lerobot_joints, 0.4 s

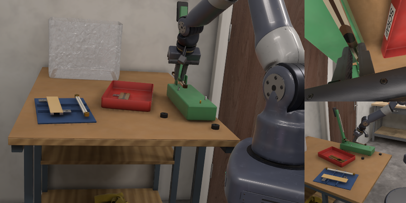R joints 45 41 80 -16 33 30, 449 -442 124, 21 -42 -88, 89 45 -1, 13. Torso joints 471. Base. Camera 93 932 402, 30 -92 -26, -94 -33 8
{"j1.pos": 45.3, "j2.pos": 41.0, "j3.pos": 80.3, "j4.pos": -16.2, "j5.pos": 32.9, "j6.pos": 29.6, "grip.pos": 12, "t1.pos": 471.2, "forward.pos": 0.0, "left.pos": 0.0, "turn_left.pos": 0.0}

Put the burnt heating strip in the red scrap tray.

{"j1.pos": 35.6, "j2.pos": 54.3, "j3.pos": 56.4, "j4.pos": -21.5, "j5.pos": 47.7, "j6.pos": 46.3, "grip.pos": 0, "t1.pos": 471.2, "forward.pos": 0.0, "left.pos": -0.1, "turn_left.pos": 0.0}
